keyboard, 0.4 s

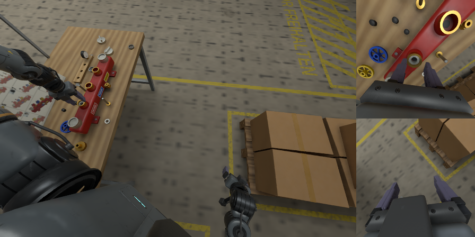R 289 721 -38, 28 88 38, 80 0 -60, 94. L -549 617 345, 0 100 0, 92 0 40, 46. Base. Head 37 69. Camera 1574, 0 93 36, 100 0 0

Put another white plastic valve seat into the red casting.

L> d58 f15 s39
